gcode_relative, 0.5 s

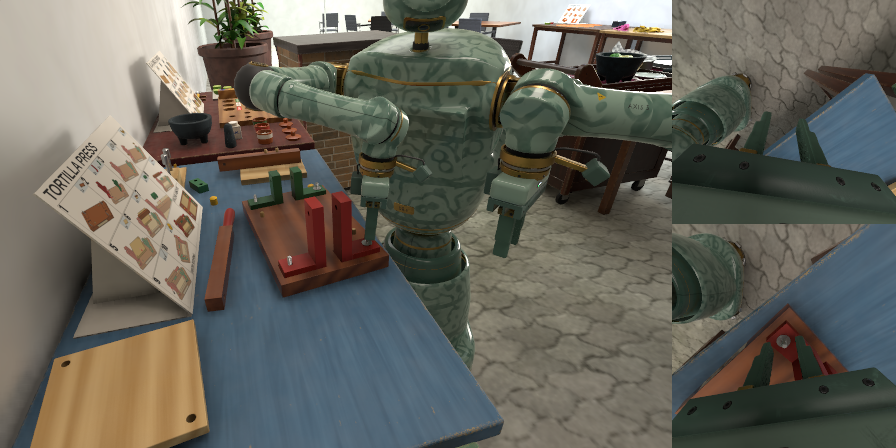R 430 53 81, 7 -5 -100, 88 47 4, 32. L 443 304 143, 0 0 -100, 99 -11 0, 36. Base. Camera 1004 378 483, -70 -50 -51, -57 82 -3

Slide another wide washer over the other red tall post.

T1 G91 G1 X2.9 Y-46.2 Z109.5 A0.4 B0.1 C-16.6 S31.9
